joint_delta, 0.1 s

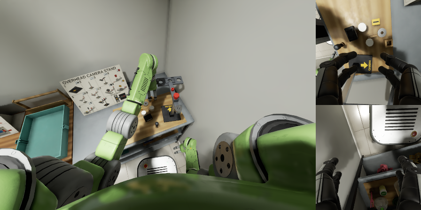R joints 21 -23 0 81 161 69 50, 216 -249 647, 0 0 -100, 0 100 0, 126, tips 18 -74 147, 18 74 147, -18 74 147, -18 -74 147. L joints -25 12 69 30 124 145 -31, 533 -24 1080, -2 -2 -100, 100 1 -2, 50, tips 18 33 146, 18 -33 147, -18 -33 147, -18 32 146. Torso joints 828. Base. Head -7 59. Camera 100 -10 1659, 51 -7 -85, -13 -99 0

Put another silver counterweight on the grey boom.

Rt500500500i500500500m500500500r500500500 L528518385567546431636499t500501500i500500500m500501499r500500500 B500500500
